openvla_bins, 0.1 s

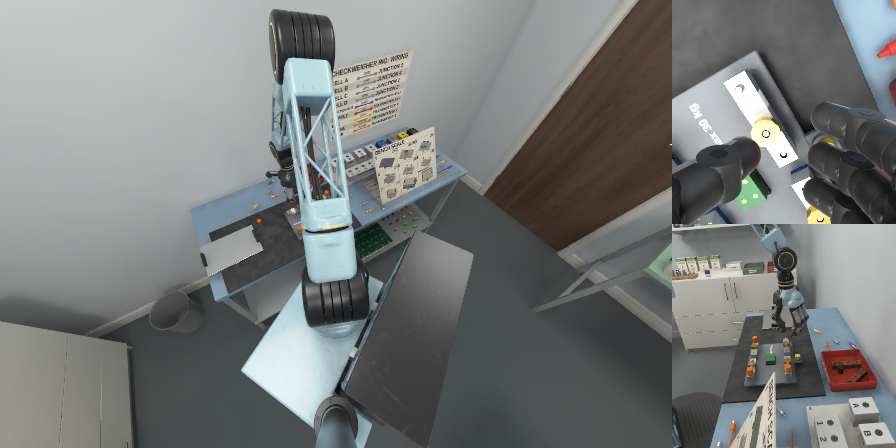R -210 -144 1113, 0 56 83, 2 -83 56, 33, tips 0 -29 176, 30 27 178, 0 27 178, -30 26 178. Base. Camera 969, 0 -57 -82

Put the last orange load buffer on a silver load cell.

109 135 123 128 125 124 55 128 128 128 128 128 128 128 128 128 128 128 128 128 128 128
